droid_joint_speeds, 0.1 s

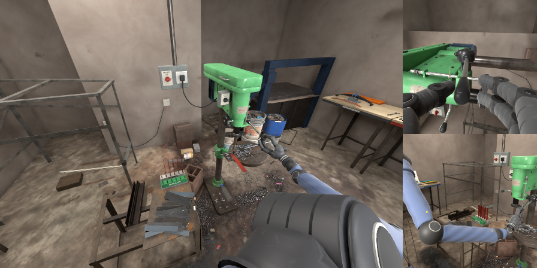R joints -40 45 38 78 16 33 -117, 453 -1060 444, 94 -28 22, 21 -6 -98, 36, tips 0 -36 177, 15 23 177, -15 23 178. Torso joints 827. Base. Head -45 32. Camera 113 -74 1085, 60 -60 -53, -71 -71 0

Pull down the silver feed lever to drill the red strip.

[-0.24, -0.08, 0.12, 0.19, 0.00, -0.03, 0.03, 0.77, 0.000, 0.028, -0.005, 0.000, -0.022, -0.003, 0.000, -0.042, -0.009, -0.001, -0.001, 0.000, -0.01, 0.00, 0.00]
